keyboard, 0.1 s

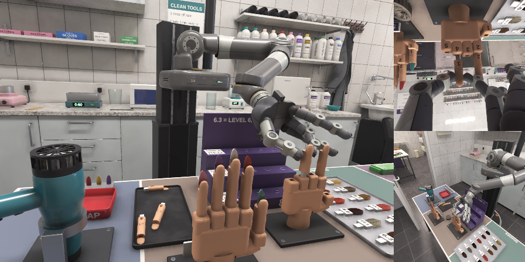R 249 145 483, 32 49 -81, 95 -11 30, 16, tips 0 -21 175, 30 106 170, 0 19 177, -30 106 170. Camera 342, 1 22 97, 100 -5 0

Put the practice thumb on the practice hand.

> f1 x15 thumb 0 1 0
